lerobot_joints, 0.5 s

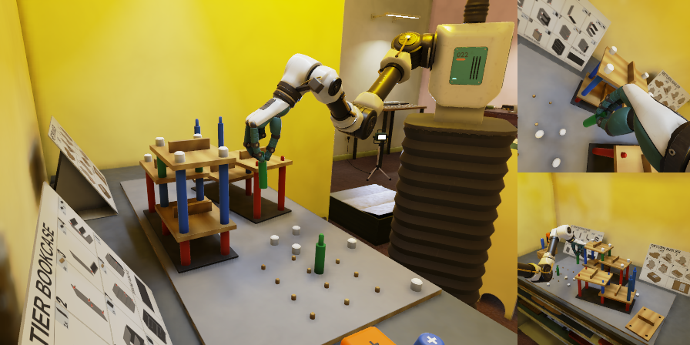R joints 44 17 76 -7 -89 32, 600 -430 242, 1 0 -100, 74 -68 0, 1, tips 16 39 124, 24 55 125, 5 55 124, -10 43 56, -22 41 51. Torso joints 447. Base. Camera 1335 -77 450, -86 -43 -30, -45 89 1
{"j1.pos": 43.9, "j2.pos": 17.3, "j3.pos": 75.5, "j4.pos": -7.3, "j5.pos": -88.7, "j6.pos": 32.3, "grip.pos": 1, "thumb_x.pos": 15.9, "thumb_y.pos": 39.1, "thumb_z.pos": 123.7, "index_x.pos": 23.8, "index_y.pos": 55.4, "index_z.pos": 125.1, "middle_x.pos": 5.3, "middle_y.pos": 55.0, "middle_z.pos": 124.4, "ring_x.pos": -9.8, "ring_y.pos": 42.7, "ring_z.pos": 55.7, "little_x.pos": -21.7, "little_y.pos": 41.5, "little_z.pos": 51.1, "t1.pos": 447.4, "forward.pos": 0.0, "left.pos": 0.0, "turn_left.pos": 0.0}

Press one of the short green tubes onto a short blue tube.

{"j1.pos": 37.8, "j2.pos": 33.1, "j3.pos": 84.5, "j4.pos": 3.3, "j5.pos": -95.6, "j6.pos": 40.7, "grip.pos": 0, "thumb_x.pos": 17.2, "thumb_y.pos": 52.0, "thumb_z.pos": 118.9, "index_x.pos": 22.0, "index_y.pos": 47.2, "index_z.pos": 122.2, "middle_x.pos": 5.3, "middle_y.pos": 49.6, "middle_z.pos": 121.5, "ring_x.pos": -9.9, "ring_y.pos": 42.9, "ring_z.pos": 55.3, "little_x.pos": -21.1, "little_y.pos": 40.6, "little_z.pos": 51.9, "t1.pos": 447.4, "forward.pos": -0.1, "left.pos": 0.0, "turn_left.pos": 0.0}
